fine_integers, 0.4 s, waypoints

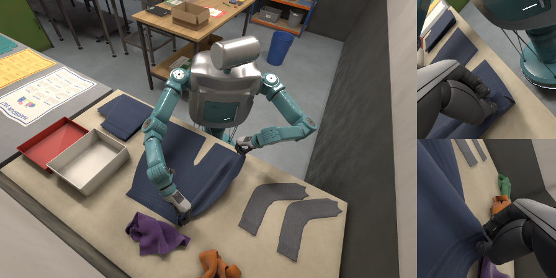R 772 -197 842, 37 -5 -93, 52 84 17, 1, tips 17 42 122, 23 59 126, 4 58 125. L 459 99 875, 6 11 -99, 52 84 12, 0, tips 17 -43 122, 20 -58 125, 5 -55 124. Base. Camera 1010 -151 1684, -61 7 -79, 2 100 7
77187,-19664,84168,7911,26450,886,82,1670,4247,12220,2271,5877,12552,389,5781,12537,45913,9871,87479,8505,29876,1873,0,1680,-4305,12212,2037,-5755,12518,483,-5457,12397,0,0,0

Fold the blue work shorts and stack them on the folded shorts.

76939,-20320,85346,7958,26119,2193,0,2006,7417,10416,1890,3216,11228,501,4366,11825,44334,6707,90335,8456,29884,1931,0,2075,-7561,10304,1954,-3198,11272,476,-4477,11848,-2,4,5
